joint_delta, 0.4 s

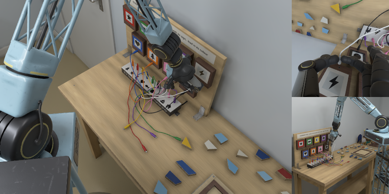R joints 31 46 -23 118 -92 3 6, 411 -552 244, -2 -44 -90, 75 59 -30, 4, tips 0 -16 158, 30 90 178, 0 11 161, -30 90 178. Torso joints 822. Base. Camera -302 -284 1156, 60 -6 -80, -10 -99 0

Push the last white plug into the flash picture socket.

R545491553497421533560496t500510494i500503499m500485491r500503499
